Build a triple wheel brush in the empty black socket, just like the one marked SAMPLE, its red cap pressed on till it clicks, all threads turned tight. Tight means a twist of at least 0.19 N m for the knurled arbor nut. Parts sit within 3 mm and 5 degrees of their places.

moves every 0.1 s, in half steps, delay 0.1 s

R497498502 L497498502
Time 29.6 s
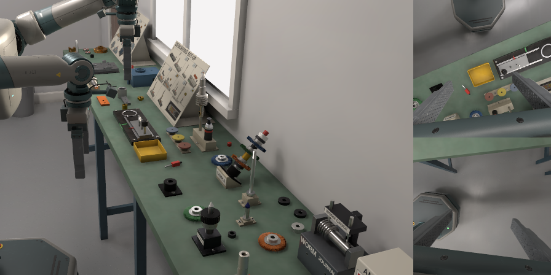C525 R421661550500600500514500401128e347588509 L433637676500600500486500599128e406581756

B501498501
B503492503
B507484505
B510475508
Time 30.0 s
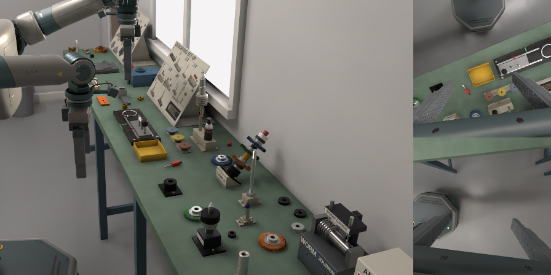C525 R424661549500600500515500401128e350588506 L434636675500600500485500599128e408581754

R501502494 B513468510
B516461513
B519455515
B522449517
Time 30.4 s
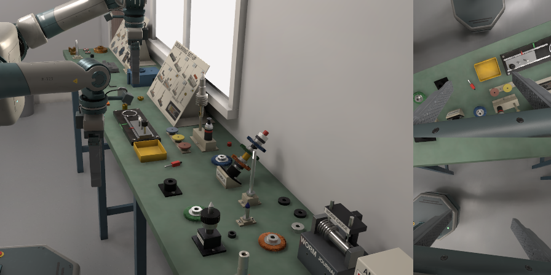C525 R440661536500600500519500402128e365588493 L445637663500600500481500598128e413581743

B524445518
B525441519
B526438520
B527437521
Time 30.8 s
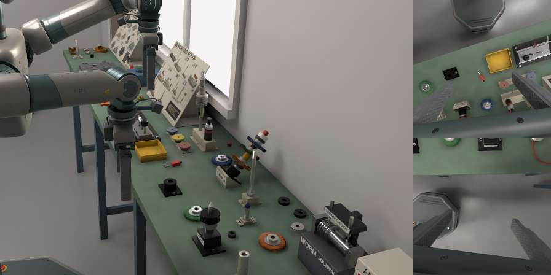C525 R459661522500600500524500403128e389588474 L458637649500600500476500597128e423581726

B527436521
B527436521
B527438520
B526441519
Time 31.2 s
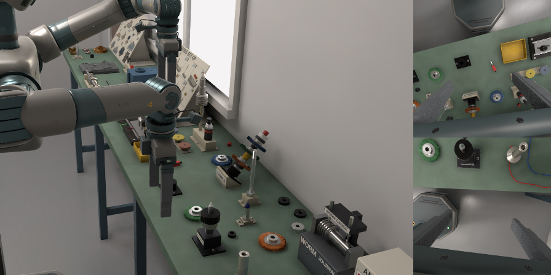C525 R483661507500600500530500405128e417588455 L474637634500600500470500595128e435581709

B524444518
B521449517
B519454515
B516460513
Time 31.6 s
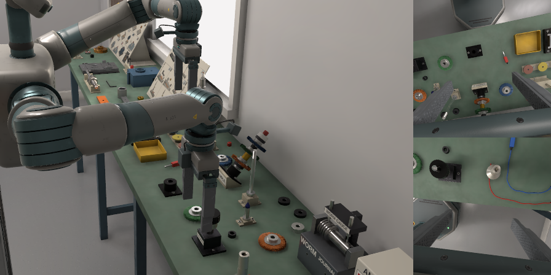C525 R504661496500600500535500406128e440588440 L489637622500600500465500594128e445581695

B514467511
B511475509
B507483506
B503491503
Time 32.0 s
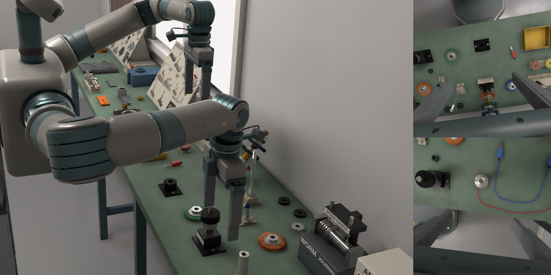C525 R515661491499600500538500407128e452588433 L497637616499600500462500593128e451581688

hold
hold
hold
hold
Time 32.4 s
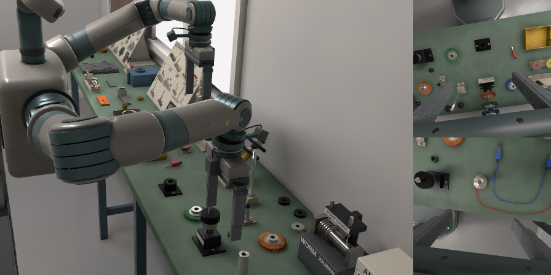C525 R515661491500600500538500407128e453588433 L496636616500600500462500593128e451581687

hold
R492508479500490500460 L489504518500496500500
R483518460500480500460 L474510542500490500500
R476528441500470500460 L456520575500482500500
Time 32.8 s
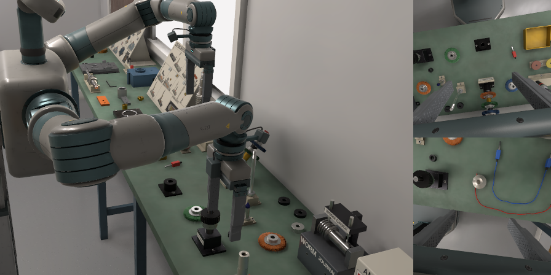C525 R515663488500600500542501409088e451591431 L495638618500600500460500592128e450582690

R472536429499466498460 L446528598500478500460
R471538422499464498465 L441536614500474500460e430524600
R472538426499462498500 L438538621500472500460e420526600
R478534444498460501500 L436538621500472500460e413528598
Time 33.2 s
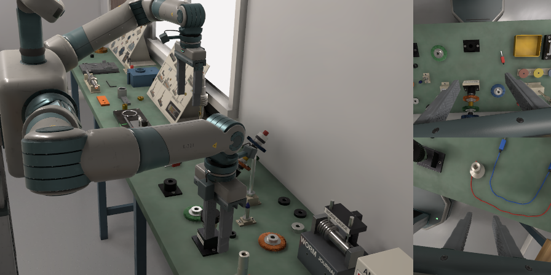C525 R510669475500600501560501420045e440590427 L486643636500600500447500585088e438585706

R486528471498458501500 L436538621500472500460e408534594
R500514513498460501500 L436538621501472502500e405532586
R510502550499464498500 L437538620501472502500
R518492577499470498500 L442534609501474502500
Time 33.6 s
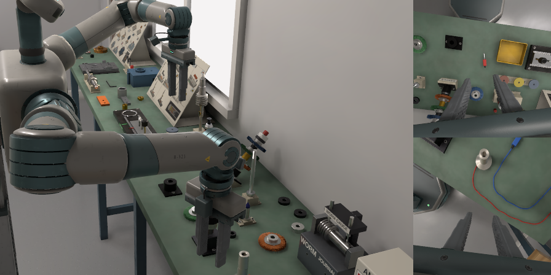C525 R510673475500600501577501437045e441592427 L476650657500600500434500575048e422591722

R519486586499474498500 L448530597500478500500
R519486586500476500500 L455526584500482500500
R515488574500480500500 L462522569500484500500
R512492559500484500500e596694531 L468518554501486502500
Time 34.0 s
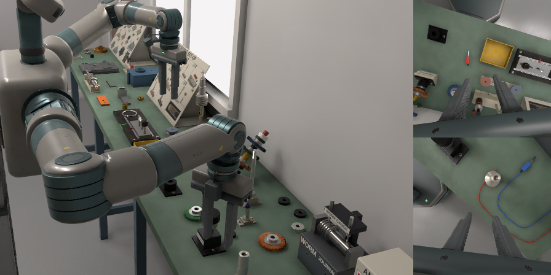C525 R514671489500600500586500449045e455610428 L469655672500600500425501567048e408597732

R509492548500488500500e589678546 L473514548501488502500
R510490547500488500500e585640556 L475514544501490502500
R510490550500486500500e575590556 L474514545500490500500
R512490556498486501500e567546550 L472516549500490500500
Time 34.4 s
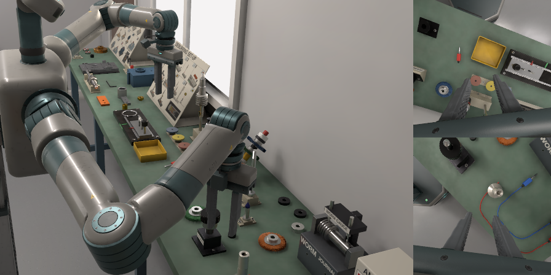C525 R516670497500600501590500456045e468635435 L465658680500600500421500562048e401600735

R512488563498484501500e565514546 L468518557500488500500
R513488568500482500500e563500548 L466520561500486500500e442520519
R517486572500480500500e563494550 L465520566500484500500e436518518
R520482587500476497500e572488563 L459524578500480500500
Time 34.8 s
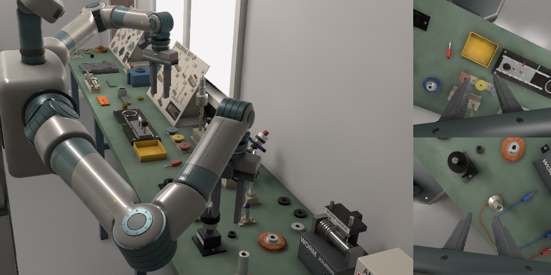C525 R519668509499600500594501465045e479636443 L460661690500600500417500555048e390603739

R524482605502472499500e582486576 L448534594500478500500
R528478621502466499500e592484596 L442540609502474499500
R530478630500464500500e591478602 L438542617502472499500
R531478634500464500500e585464604 L437544620500472500500
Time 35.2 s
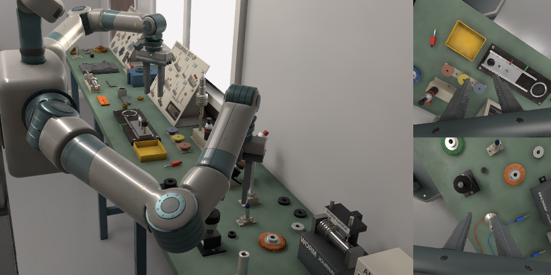C525 R525664531499600500599501486045e494633457 L450668710500600500409500540048e374609743

R531480634502464499500e576448605 L436544618500472500500
R532480633502464499500e568436604 L436544618501472502500
R532484633502464499500 L436546615503472500500
R532490633502464499500e551424604 L438548617503472500500e451522494
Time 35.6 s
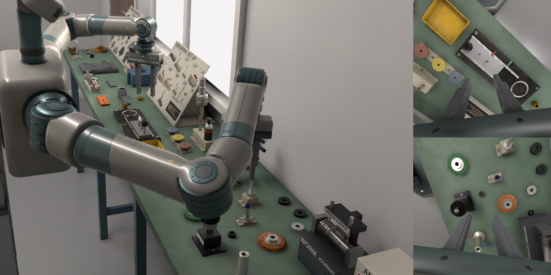C525 R530662551499600500600501505045e506624475 L441676728500600499404500527048e357615743

R532496633502464499500e542416606 L439550616502472499500e434522492
R534498632503464498500e536424608 L438550614502472499500e438522491
R534504629503464498500e534460619 L435552614502470499500
R533506630503466498500 L438552614502470499500
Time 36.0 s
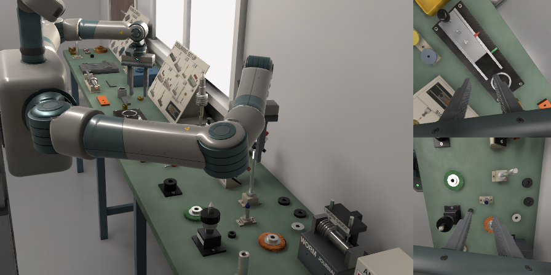C525 R536661574499600499597501526045e514612494 L431685748500600499401500510048e346620742

R533512628502466499500 L440556613503472500500
R530516613502470499500 L440560610503472500500
R524514592502476499500 L440560607503472500500
R514510559503484498500 L442558603503472500500
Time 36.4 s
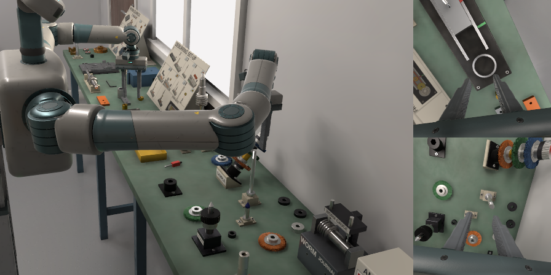C525 R542664594499600499590501543045e518612514 L421695768500600499400500493048e340622741

L447554592503474500500
L458546574503480500500
L470534553502486499500
L484520532502492499500
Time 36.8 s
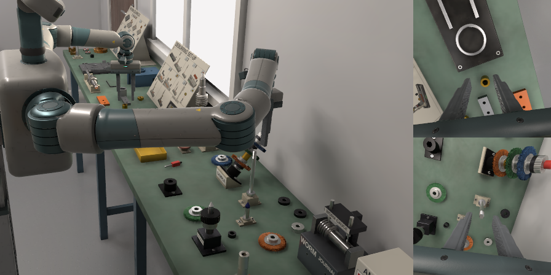C525 R543664598500600500589500546045e518613517 L413704782500600499402500480048e340624741

R499500498
L498502504503498500500
L499498498
hold
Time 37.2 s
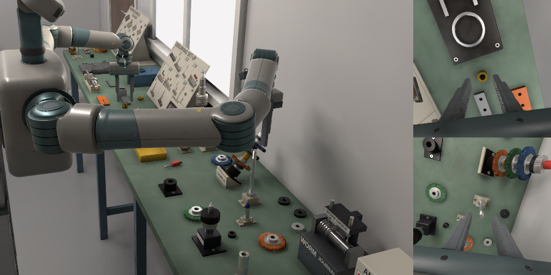C525 R543665598500600500589500546045e518613518 L412706785500600500402500478048e340624741

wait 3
R496498495 L499494496
R498496494
hold
hold
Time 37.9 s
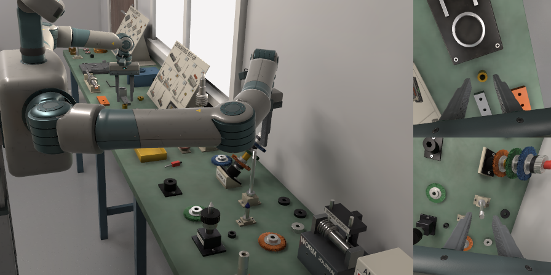C525 R543664598500600500589500546045e518613517 L412705784500600500402500478048e340624740

L498496497
hold
hold
R498520497
R496544498
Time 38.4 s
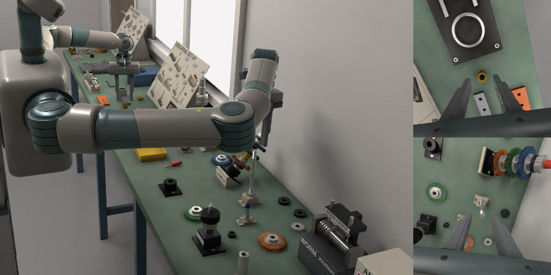C525 R543666598500600500589500546045e518613517 L412705784500600500402500478048e340624740

R496572498
R499584498
R499584498500500500500e502544503
R498574497e501536502
